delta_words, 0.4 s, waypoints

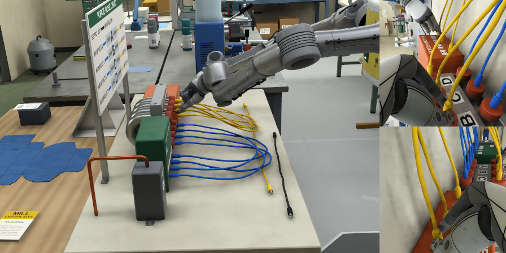R -50 673 1964, -75 66 3, 0 5 -100, 2, tips 16 37 134, 17 61 136, 7 49 67, -11 47 60. L -64 572 1603, -75 66 2, -6 -4 -100, 1, tips 16 -38 135, 17 -63 136, 7 -49 68, -11 -47 60. Base. Camera 724, -2 37 93, 100 5 0

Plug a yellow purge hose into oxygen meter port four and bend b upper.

R left 4 tipaway 0 close 2t506532486i507469484m500500500r500500500 L left 4 away 1 close 1t500467485i505532484m500500500r500500500 B500500500
